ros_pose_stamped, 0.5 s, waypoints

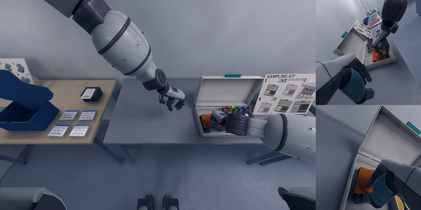R 480 -352 51, 0 0 -100, 95 -30 0, 5, tips 21 40 153, 24 76 155, 9 54 93. L 535 -102 166, 0 0 -100, -34 94 0, 21, tips 22 -37 153, 30 -79 155, 6 -78 154. Base. Head 0 50. Camera 135 0 671, 64 0 -77, 0 -100 0
right_pose: {position: {x: 0.4796, y: -0.3520, z: 0.0509}, orientation: {x: 0.806, y: 0.592, z: 0.001, w: 0.001}}
right_gripper: {position: 0.0051}
right_thumb: {thumb_x: 0.0214, thumb_y: 0.0399, thumb_z: 0.1530}
right_index: {index_x: 0.0236, index_y: 0.0764, index_z: 0.1548}
right_middle: {middle_x: 0.0086, middle_y: 0.0544, middle_z: 0.0928}
left_pose: {position: {x: 0.5355, y: -0.1021, z: 0.1660}, orientation: {x: -0.174, y: 0.985, z: -0.002, w: 0.001}}
left_gripper: {position: 0.0208}
left_thumb: {thumb_x: 0.0217, thumb_y: -0.0373, thumb_z: 0.1530}
left_index: {index_x: 0.0295, index_y: -0.0785, index_z: 0.1548}
left_middle: {middle_x: 0.0056, middle_y: -0.0784, middle_z: 0.1543}
base: {forward: 0.0000, left: 0.0000, turn_left: 0.000}
head: {pan: 0.000, tilt: 0.873}

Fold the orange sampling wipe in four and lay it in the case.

right_pose: {position: {x: 0.4816, y: -0.3502, z: 0.0462}, orientation: {x: 0.817, y: 0.577, z: -0.001, w: -0.002}}
right_gripper: {position: 0.0048}
right_thumb: {thumb_x: 0.0214, thumb_y: 0.0401, thumb_z: 0.1532}
right_index: {index_x: 0.0240, index_y: 0.0767, index_z: 0.1544}
right_middle: {middle_x: 0.0086, middle_y: 0.0545, middle_z: 0.0928}
left_pose: {position: {x: 0.5354, y: -0.1021, z: 0.1660}, orientation: {x: -0.174, y: 0.985, z: -0.002, w: 0.001}}
left_gripper: {position: 0.0207}
left_thumb: {thumb_x: 0.0217, thumb_y: -0.0366, thumb_z: 0.1527}
left_middle: {middle_x: 0.0060, middle_y: -0.0785, middle_z: 0.1550}
base: {forward: 0.0001, left: 0.0001, turn_left: 0.000}
head: {pan: -0.002, tilt: 0.873}
